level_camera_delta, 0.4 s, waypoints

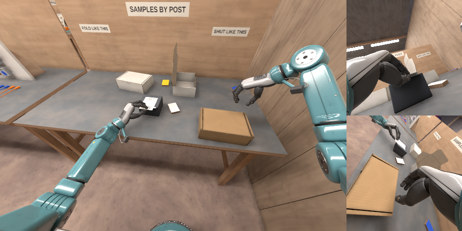R 312 322 411, 4 100 6, -84 0 54, 29, tips 15 25 125, 21 69 125, 4 68 126. L -150 413 466, 69 37 62, -8 89 -45, 0, tips 16 -40 123, 20 -52 124, 4 -57 125. Base. Head 8 45. Camera 1274, 0 71 71, 100 0 0

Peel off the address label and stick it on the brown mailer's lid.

R500500500500500500501t500500500i500500500m500500500 L500492500499501500501t501491497i500506498m501507497 B500500500
